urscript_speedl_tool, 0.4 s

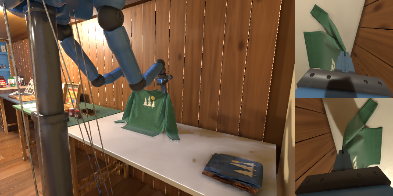R 132 177 1261, 20 95 25, -58 32 -75, 3. L -99 178 1438, 19 95 25, 58 -32 75, 3. Base. Camera 482, 0 17 98, 100 0 0

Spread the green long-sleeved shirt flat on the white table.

speedl(in_tool([-0.001, -0.005, -0.093, 0.23, 0.00, 0.00]), a=5) # right
rq_move(251) # right
speedl(in_tool([0.000, 0.008, -0.094, -0.22, 0.01, 0.00]), a=5) # left
rq_move(251) # left
set_base([0.000, 0.000, 0.000])
